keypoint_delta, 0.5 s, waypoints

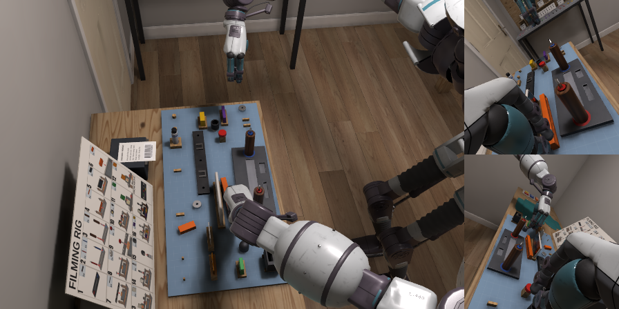R 25 980 1066, -4 98 -20, -16 -21 -97, 0, tips 22 52 153, 34 65 154, 9 64 154. L 34 1077 608, -3 100 8, 34 9 -94, 0, tips 21 -51 153, 34 -64 155, 9 -64 154. Base. Camera 1167, 1 79 61, 100 -1 0

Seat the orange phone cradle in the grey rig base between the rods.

R500500500500501501500501501t500502499i500499499m500498499 L492520487501500500508500502t500497499i500501500m500501499 B500500500
